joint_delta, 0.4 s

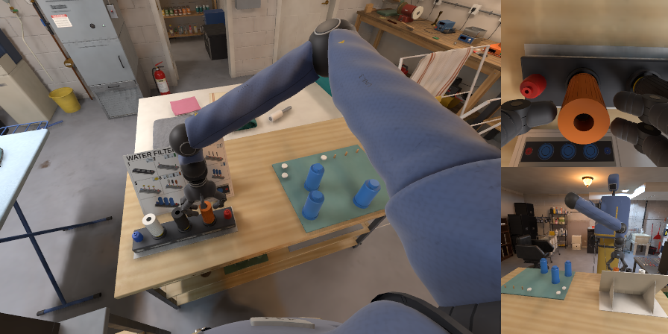R joints 95 9 -118 110 -62 -6 94, 597 91 141, 2 2 -100, -8 100 1, 55, tips 0 -39 163, 15 38 166, -15 39 166. Torso joints 904. Head -9 48. Camera 136 -16 878, 66 -11 -74, -16 -99 0

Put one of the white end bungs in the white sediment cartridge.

R507503506506495506504501t500500500i500501500m500500500 E500500
